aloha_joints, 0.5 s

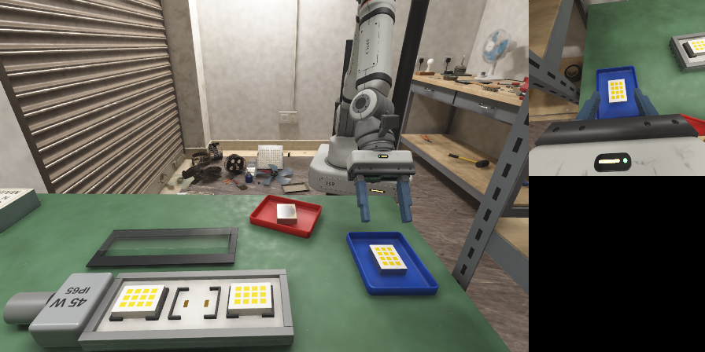R joints -7 12 130 -48 -11 -141, 585 97 82, 68 22 -70, 31 -95 0, 62. Torso joints 390. Base. Camera 1037 32 362, -84 -31 -44, -34 94 -1
[-0.124, 0.202, 2.274, -0.831, -0.188, -2.457, 0.56, 0.390, 0.000, 0.000, 0.000]

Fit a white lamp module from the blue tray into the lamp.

[-0.126, 0.264, 2.254, -0.716, -0.223, -2.582, 0.53, 0.390, 0.000, 0.000, 0.000]
